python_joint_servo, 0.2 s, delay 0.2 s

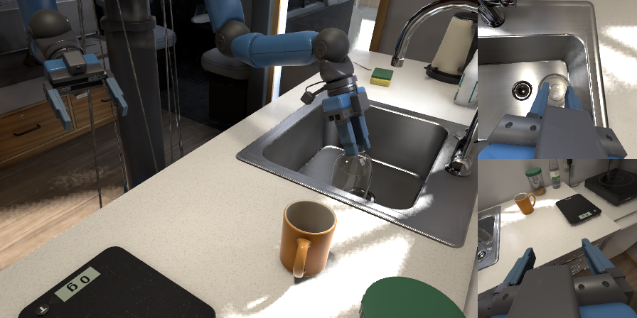R joints -19 1 117 10 -58 -10, 572 -16 1067, 76 41 -50, 47 -88 0, 94. L joints 31 21 86 0 -77 0, 586 517 967, 43 26 -87, 51 -86 0, 34. Torso joints 765. Camera 1235 123 1383, -82 17 -54, 17 98 4
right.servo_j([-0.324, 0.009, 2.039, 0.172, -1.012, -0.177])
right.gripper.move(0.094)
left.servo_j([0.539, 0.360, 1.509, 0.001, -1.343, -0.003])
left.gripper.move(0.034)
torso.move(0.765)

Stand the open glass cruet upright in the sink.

right.servo_j([-0.323, 0.008, 2.040, 0.173, -1.011, -0.178])
left.servo_j([0.536, 0.341, 1.364, 0.001, -1.180, -0.003])
left.gripper.move(0.021)
